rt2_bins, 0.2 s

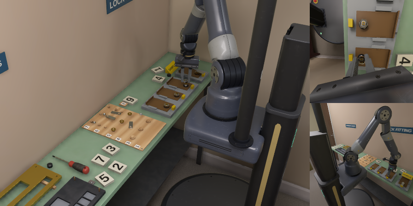R 326 -245 51, -4 9 -100, 95 32 0, 21. Base. Camera -260 1253 1008, 37 -74 -57, -89 -46 2

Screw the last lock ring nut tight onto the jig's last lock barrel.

0 127 125 125 129 128 136 254 128 128 128
